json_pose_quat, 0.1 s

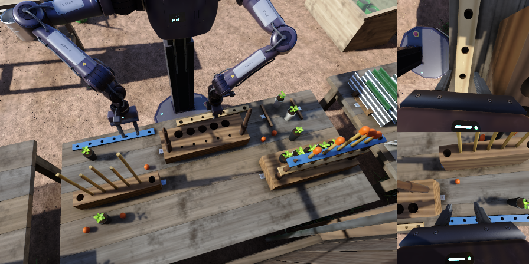R 430 -330 918, 35 1 -94, 0 -100 -1, 52. L 330 89 753, 0 0 -100, 100 0 0, 52. Base. Camera 943 -172 1780, -46 13 -88, 26 97 1
{"right": {"position": [0.430, -0.330, 0.918], "rotation": [0.003, -0.984, -0.001, -0.177], "gripper": 0.052}, "left": {"position": [0.330, 0.089, 0.753], "rotation": [0.000, 0.709, 0.706, 0.000], "gripper": 0.052}, "base": [0.000, 0.000, 0.000]}

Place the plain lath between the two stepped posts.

{"left": {"rotation": [0.000, 0.707, 0.708, 0.001], "gripper": 0.012}}
